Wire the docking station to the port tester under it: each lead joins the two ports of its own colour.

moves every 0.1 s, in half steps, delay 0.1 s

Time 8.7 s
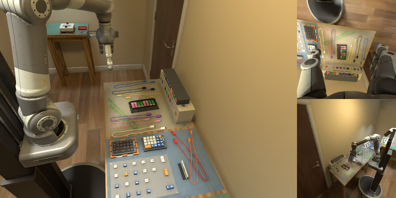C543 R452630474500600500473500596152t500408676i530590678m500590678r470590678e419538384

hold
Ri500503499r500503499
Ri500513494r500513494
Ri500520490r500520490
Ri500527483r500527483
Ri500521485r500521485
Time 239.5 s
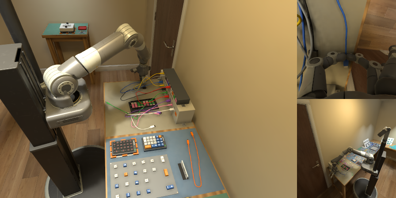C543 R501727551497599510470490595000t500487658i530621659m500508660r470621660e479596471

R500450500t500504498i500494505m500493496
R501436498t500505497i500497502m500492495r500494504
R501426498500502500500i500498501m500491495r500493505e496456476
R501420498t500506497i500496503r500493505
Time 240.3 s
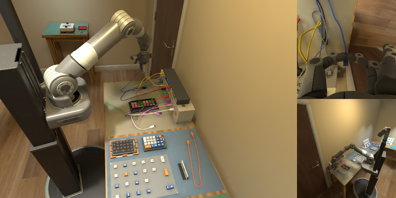C543 R501694550497599510471489595000t500487658i530609669m500507660r470607670e474576462

R453430466499502502500t500508495m500487492r500501499
R436436455t500509495m500486491r500501500
R428440452497502501500m500485491
R449452442497504501500t500510494m500484490
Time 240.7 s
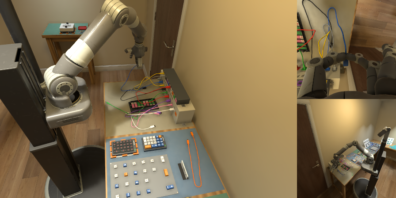C543 R488679541498599510472490595000t500487658i530609669m500507660r470609669e466559453

R486468420497504501500
R518482405t500511494m500483489
R530488401497502501500t500511493m500482488r500500499
R530490401
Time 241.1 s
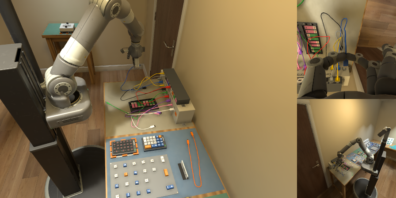C543 R489674524498600509474490596000t500488658i530609669m500508661r470608670e462551443

R529490402497502501500t500512492i500498501m500481487r500499500
R543500414497504501500t500513492i500497502m500480486r500498501
R565518439497504501500m500479486
R583534462497504501500i500498501m500479485r500497502
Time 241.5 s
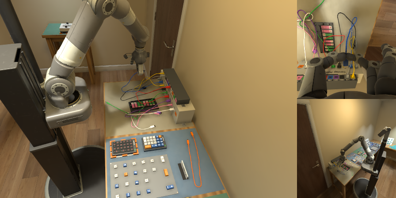C543 R497674504499600509476491597000t500488658i530607670m500508661r470607670e460545430

R591540475i500495503m500480486r500495503
R591536475497502501500t500510494i500493504m500483489r500493504
R585530471i500493504r500492504
R574526473t500512492m500480486r500494503
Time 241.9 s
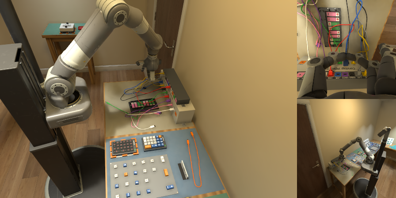C543 R517682498498600507478493597000t500488658i530601674m500508661r470601673e471553430

R559526478501502498500t500510493i500496502m500483489r500495502
R544526487
R530526498t500510494r500498501
R515518502i500498500
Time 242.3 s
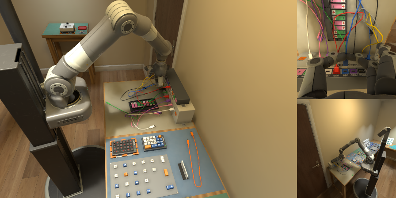C543 R530688494498600507479493597000t500488658i530597676m500508661r470595676e479560429

R503508502
Rt500512492i500499500m500480486
Rt500514491m500477484
Rt500516489m500474481
Rt500518487m500472478
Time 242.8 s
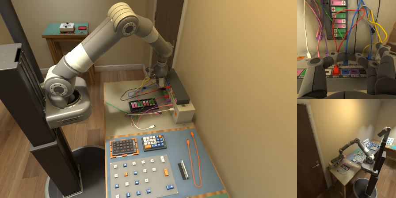C543 R531689495498600507478492597000t500488658i530595676m500508661r470595676e480562429

Rt500520486m500470476
Ri500501500r500501500
Ri500511495m500469475r500511495
Ri500519489r500519489
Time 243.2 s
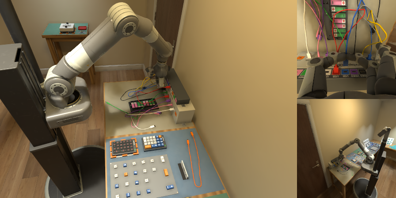C543 R531689495498600507478492597000t500488658i530595676m500508661r470595676e480562429

Ri500519488r500519488
Ri500518487r500519487
Ri500514489r500515489
Ri500510492r500510491
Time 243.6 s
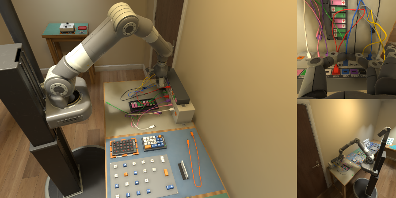C543 R531690495498600507479493597000t500488658i530616663m500508661r470616664e480562429

hold
R500500500r500503497
hold
hold
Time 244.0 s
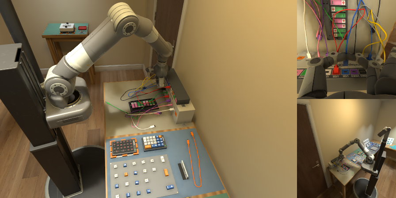C543 R531690495498600507479493597000t500488658i530627655m500508661r470623659e480562430

R506500502500498504500
R511498502499498509500
R515498502501498510500
R515498502501498510500
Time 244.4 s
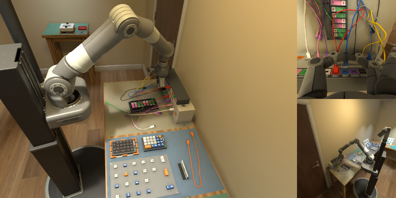C543 R532689495495600507478492597000t500488658i530627655m500508661r470624657e482564430

R513500501500498512500
R514500504500498512500
R515500502500500512500
R515498502501500510500
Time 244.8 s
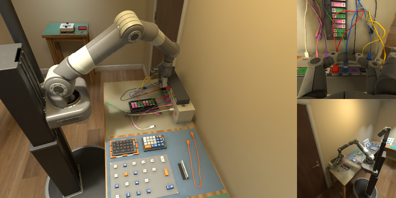C543 R535689496486599507477490597000t500488658i530627655m500508661r470624657e487569430

R513502501500498507500
R511504502
R508504503
R506504502500500500500
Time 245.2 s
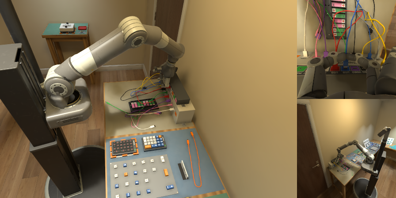C543 R538690496481598506477489597000t500488658i530627655m500508661r470624657e490574431

R507506500
R507506500
R504502500
hold
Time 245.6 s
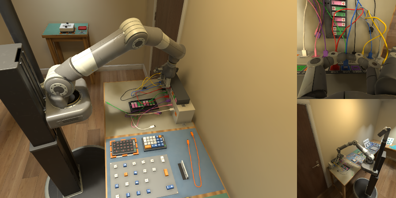C543 R539691497481598506477489597000t500488658i530627655m500508661r470624657e491576431

hold
hold
hold
R504496500
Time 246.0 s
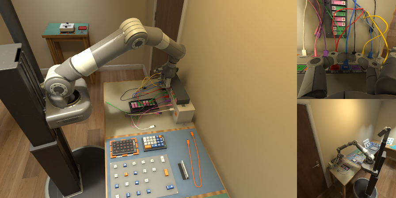C543 R539691497481598506477489597000t500488658i530627655m500508661r470624657e491576431

R507492500
R507494500501500498500
R506496502500500496500
R506496502503500492500
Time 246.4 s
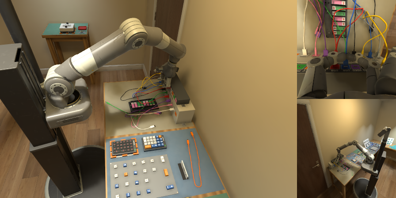C543 R540690497481598507477489597000t500488658i530627655m500508661r470625657e490576431

R506496502504500490500
R506496502502500489500
R506496502501500491500
R506494502504498490500
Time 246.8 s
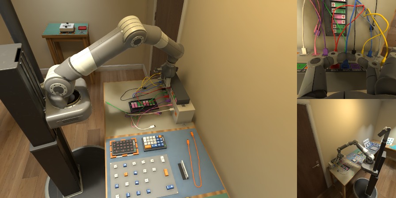C543 R540690497486599508476489597000t500488659i530627655m500507661r470625657e489573431

R506494502504498490500
R506494502502500489500
R506494502502500489500
R505494503502498489500
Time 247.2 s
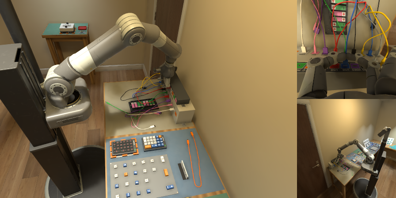C543 R540690497492599509475489596000t500488659i530627655m500507661r470625657e487570430

R506494502505498489500
R506492502505498489500
R507492504502500489500e494488491
R507494504502500489500e493488493
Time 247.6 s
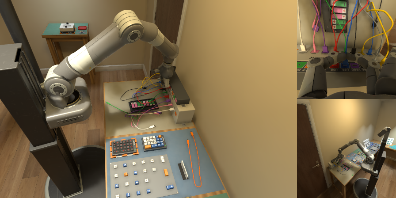C543 R540691497498599511473489596000t500488659i530627655m500507662r470625657e485567429

R508494503505498489500e489486495
R514492504504498490500
R521490504
R527490505
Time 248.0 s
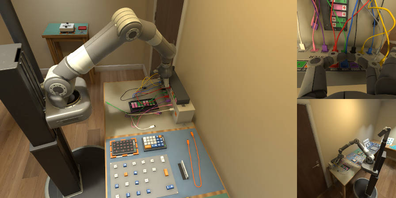C543 R540691497503599512473489596000t500488659i530627655m500507662r470625657e484566428

R527490505
R531490503
hold
hold
